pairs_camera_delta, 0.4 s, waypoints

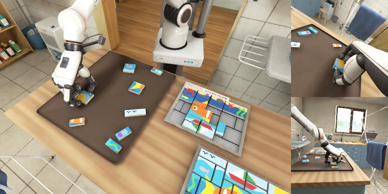R -252 3 659, 16 68 72, -44 70 -56, 30, tips 23 31 157, 23 103 159, 9 62 105, -14 57 94, -30 56 85. Base. Camera 526, 0 -63 -78

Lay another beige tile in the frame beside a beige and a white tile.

position x=+0 y=+0 z=+0 grip=-7 thumb thumb_x=+1 thumb_y=+5 thumb_z=-3 index index_x=+1 index_y=-5 index_z=-3 middle middle_x=+0 middle_y=+0 middle_z=+0 ring ring_x=+0 ring_y=+0 ring_z=+0 little little_x=+1 little_y=+0 little_z=-1
